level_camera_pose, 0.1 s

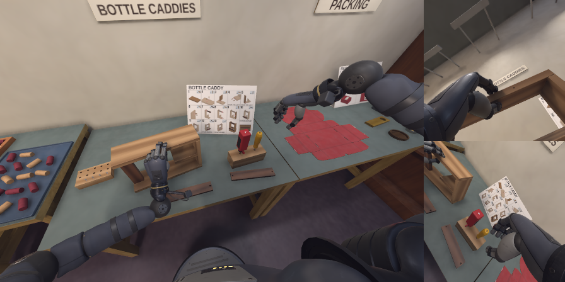R 265 336 405, -1 100 0, -65 -1 76, 30, tips 15 25 124, 21 69 126, 3 69 125, -13 70 122, -28 72 109. L -194 434 371, -12 1 99, 0 100 -1, 12, tips 16 -32 124, 24 -59 125, 7 -59 125, -10 -40 59, -21 -39 54. Base. Head -12 47. Camera 653, 0 73 68, 100 0 0
R566584351499600500435499576030t500500500i500500500m500500500r500500500l500500500 L452609343488501599500600499012t500500500i500500500m500500500r500500500l500500500 B500500500 E500500

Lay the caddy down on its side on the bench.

L450608345488505599503600495000t503473489i497513495m498512494r500499498l500499499
